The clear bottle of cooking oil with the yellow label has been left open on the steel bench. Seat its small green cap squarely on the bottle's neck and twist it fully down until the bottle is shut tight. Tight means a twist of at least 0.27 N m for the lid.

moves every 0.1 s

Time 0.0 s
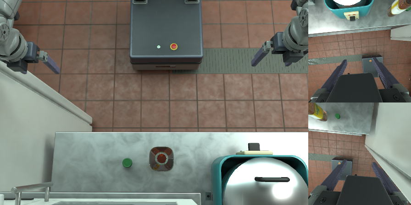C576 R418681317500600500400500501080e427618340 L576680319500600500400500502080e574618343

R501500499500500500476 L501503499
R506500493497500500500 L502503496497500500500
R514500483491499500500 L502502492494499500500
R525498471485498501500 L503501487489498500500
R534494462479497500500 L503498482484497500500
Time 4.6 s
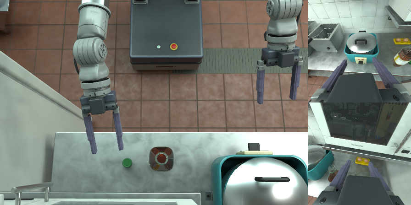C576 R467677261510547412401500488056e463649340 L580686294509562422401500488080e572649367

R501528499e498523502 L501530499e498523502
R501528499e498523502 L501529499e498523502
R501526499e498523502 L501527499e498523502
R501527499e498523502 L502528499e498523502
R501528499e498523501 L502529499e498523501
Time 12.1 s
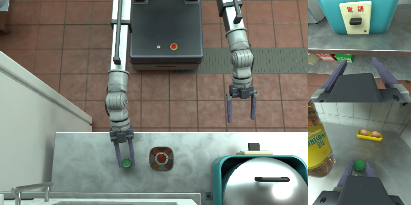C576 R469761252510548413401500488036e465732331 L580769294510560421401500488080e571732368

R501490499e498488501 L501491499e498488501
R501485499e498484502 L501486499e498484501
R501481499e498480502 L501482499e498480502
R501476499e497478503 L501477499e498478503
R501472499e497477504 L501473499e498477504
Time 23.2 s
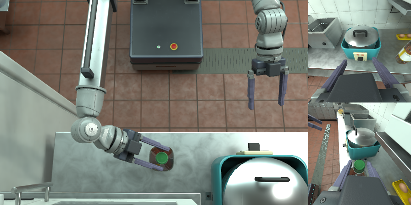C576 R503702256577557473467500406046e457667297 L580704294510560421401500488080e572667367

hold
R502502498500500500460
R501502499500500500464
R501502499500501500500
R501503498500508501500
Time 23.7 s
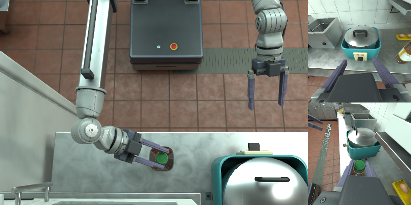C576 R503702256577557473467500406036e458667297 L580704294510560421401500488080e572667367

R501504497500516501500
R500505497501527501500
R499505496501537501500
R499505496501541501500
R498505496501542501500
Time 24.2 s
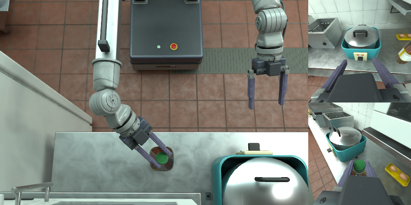C576 R502702255555558440426500433036e469667316 L580704294510560421401500488080e572667367

R498505496501539501500
R498505497501536501500
R499505498501533500500
R499505498501532500500
R499505498501532500500
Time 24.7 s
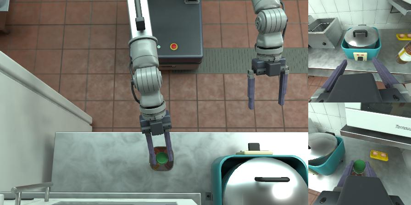C576 R501702254509558419401500488035e493667329 L580704294510560421401500488080e571667367

R499505498502534500500
R498505499501536499500
R498505499501540499500
R498505499501541499500
R499505500501539499500
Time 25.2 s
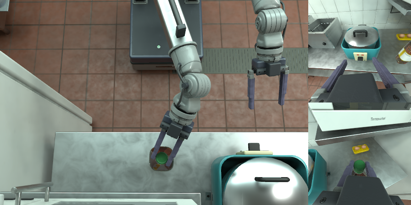C576 R499702255459558430414500550035e519667321 L580704294510560421401500488080e571667367

R499504500500533499500
R500504500500525499500
R501504500500516499500
R501504499500509499511
R501504499500504499500
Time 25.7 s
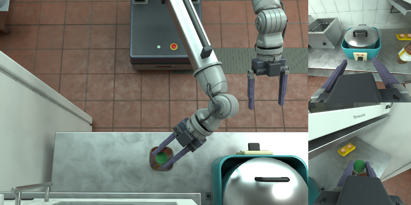C576 R499702255436558451439500579035e532667309 L580704294510560421401500488080e571667367

hold
hold
hold
R501503499
hold
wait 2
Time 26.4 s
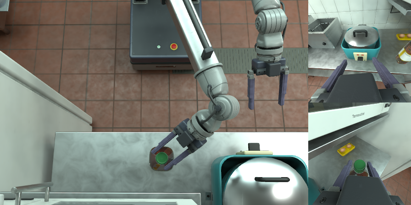C576 R499703255436559451440500580046e532667309 L580704294510560421401500488080e571667367

hold
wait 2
R501502498500490500500 L494503493501506500500
R501501497500477501500 L485504487501514500500
R502501498500463501500 L474505480502522500500
R504502497500455500500 L468506477502526500500
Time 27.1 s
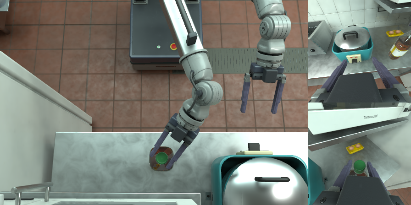C576 R499703255457559431415500553046e523667318 L572705289492562422401500510080e573667363

R504502498499456500500 L468506478502525500500
R505501498499461500500 L473505481502522500500
R505501498499465500500 L475505483502521500500
R504501498500467500500 L477505484502520500500
R503502499500468500500 L477505485502519500500
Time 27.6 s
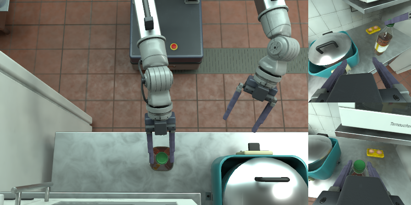C576 R501703254503559419400500496046e496667329 L559706281467564431410500543080e577667348

R503502499500467500500 L476505485502518499500
R504502500500466500500 L474506484502519499500
R505502500500463500500 L472506483502521499500
R506502500500460500500 L471507481502522499500
R506501500500455500500 L465508479502525498500
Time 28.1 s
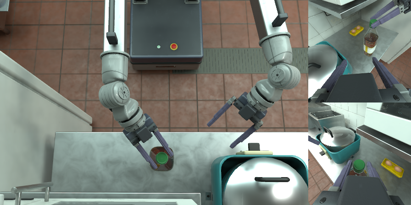C576 R502703255554559439425499433046e472667319 L543708272445568451434500575080e576667329

R505501502500451499500 L457509477502528497500
R503501502501454499500 L450510475503529496500
R502502502501462500500 L448511475503527495500
R502501502500474500500 L445512476503523494500
R502501502500485500500 L445513480503518493500
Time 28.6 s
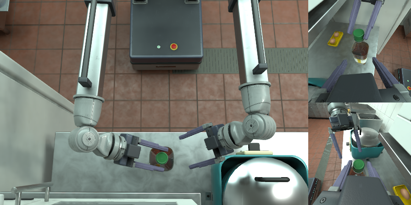C576 R503703256579558481477499403046e456667292 L519712261435574480471500596080e560667298

L452512485502510494500
R502501500501498500500 L462510489501505494500
R502501499 L475508493501501496500
R502501498501500500460 L485506495501500497460
R501502498500500500460 L493504497500500499460
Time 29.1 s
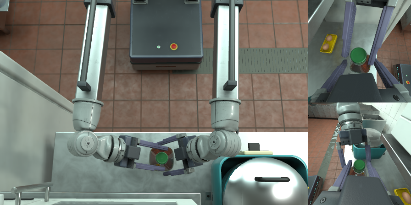C576 R503703256580558486483500401046e456667289 L500716257441580489481500598080e541667288

R501502499500500500460 L498502498500500500460
hold
R501501499500500500460
L502502499500500500460
L501502499500500500460
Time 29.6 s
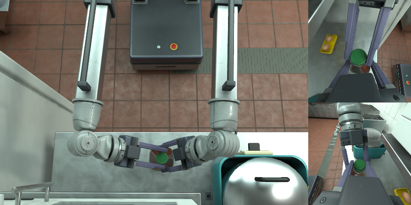C576 R503703256580558486483500401036e456667289 L500716257441580488481500598057e540667288

L502502499500500500490
L501502499500500500490
L501502499500500500490
hold
hold
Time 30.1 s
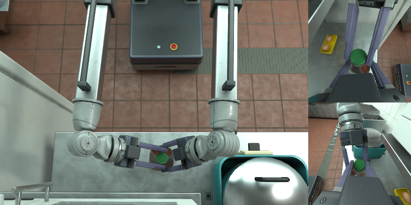C576 R503703256580558486483500401036e456667289 L500716257441580488481500598056e540667288

hold
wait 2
R501501498500505500500
R501501498500511500500
R501502498500518500500
R501502497500522500500
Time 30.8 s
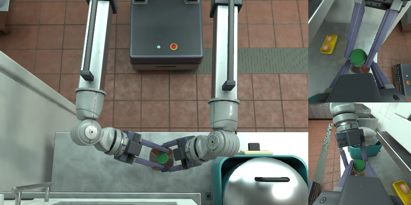C576 R503703256576558472466500406036e457667296 L500716257441580488481500598056e540667288

R500502497500524500500
R500502496500524500500
R500501496500523500500
R500501497500520500500
R500501497500516500500 L501503499
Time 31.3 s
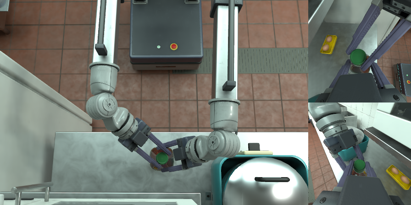C576 R503703255561558446434500425036e466667312 L500716257441580489482501598056e540667288

R500501497500513500500
R500501498500509500500
R500501498500507500500
hold
hold
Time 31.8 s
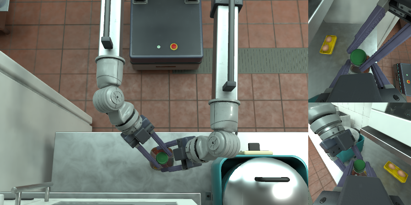C576 R503703255556558441427500432036e469667316 L500716257441580489483501598056e540667287

hold
L501502499500500500500
hold
hold
hold
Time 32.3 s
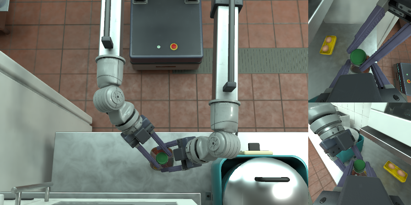C576 R502703255555558440426500432036e469667317 L500716257440580490484501599056e540667287

L501502499500500500500
hold
hold
hold
R501501499500501500510 L501502499500499500524
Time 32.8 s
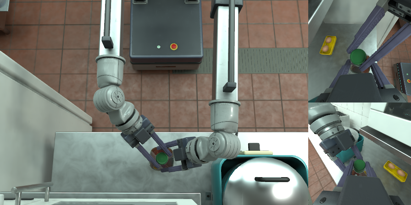C576 R502703255555558440426500433036e469667317 L500716257440580490484501599056e540667287

R501501499500501500509
hold
R501501499
hold
hold
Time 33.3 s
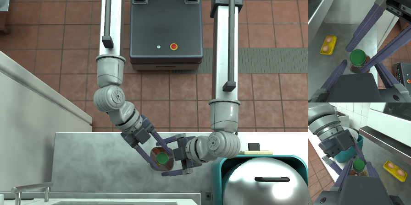C576 R502703255554558439426500433045e470667317 L500716257440580489484501599080e540667287

R500501500 L503502499
R496498505499500499500 L510500501501497502500
R490496512498501498511 L519497504501495504500
R485494522497505498500 L528491509499492508500
R482495530497510498500 L532486514498489511500
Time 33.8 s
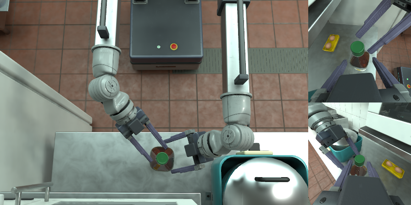C576 R497701261553555435423500437046e467667324 L508713259436575484475500597080e548667292

R484499537500519499500 L534481520496481513500
R489505539502525501500 L529479524495475514500
R496508533504525502500 L521481523494475512500
R499509522504520502500 L514486517495480508500
R500507509503512502500 L506494507497489505500
